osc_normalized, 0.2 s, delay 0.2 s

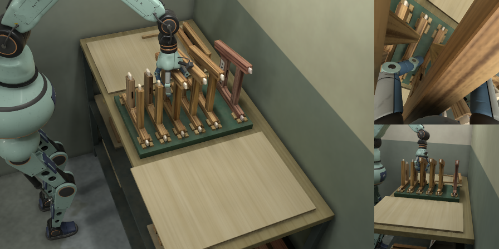R 479 -278 186, -1 -24 -97, -100 0 1, 62, tips 0 -39 146, 33 19 147, -34 20 146. Base. Camera -32 -1434 1315, 32 62 -72, 92 -39 7

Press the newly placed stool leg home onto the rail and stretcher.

[-0.003, 0.013, -0.064, 0.035, 0.005, 0.001, 0.13, 0.000, 0.000, 0.000, 0.000, 0.000, 0.000, 0.000, 0.000, 0.000, 0.000, 0.000, 0.000]
